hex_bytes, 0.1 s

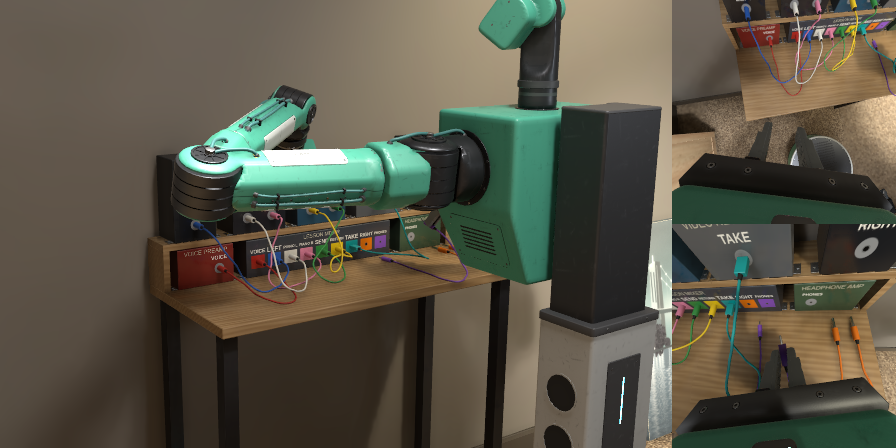R 256 512 2289, -45 77 46, 71 0 70, 10. L -107 345 1793, -12 88 45, 97 1 24, 34. Base. Camera 632, 0 22 97, 100 -1 0

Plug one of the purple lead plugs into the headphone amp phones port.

8228839047BD7F9852FEE800800800800800800AFB800800800
